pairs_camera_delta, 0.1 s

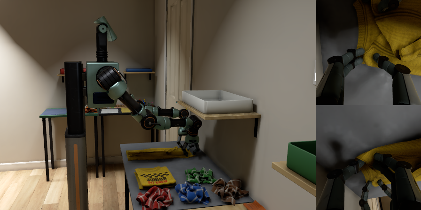R 207 315 1803, -7 90 44, -100 -7 -2, 18, tips 0 -17 145, 12 19 146, -12 16 147. L 188 295 1913, 6 100 -5, -98 5 -21, 19, tips 0 18 146, 12 -16 147, -12 -19 147. Base. Camera 1413, 1 -98 -18

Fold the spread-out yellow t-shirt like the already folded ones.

R: position x=-3 y=+4 z=+1 rotation rx=+0.0 ry=+0.0 rz=-0.1 grip=-9 thumb thumb_x=+0 thumb_y=+5 thumb_z=+0 index index_x=+0 index_y=-3 index_z=+0 middle middle_x=+0 middle_y=-6 middle_z=+0 | L: position x=-4 y=+4 z=+0 rotation rx=-0.1 ry=-0.1 rz=+0.3 grip=-9 thumb thumb_x=+0 thumb_y=-5 thumb_z=+0 index index_x=+0 index_y=+5 index_z=+0 middle middle_x=+0 middle_y=+5 middle_z=+0 | base forward=+0 left=+0 turn_left=+0.0
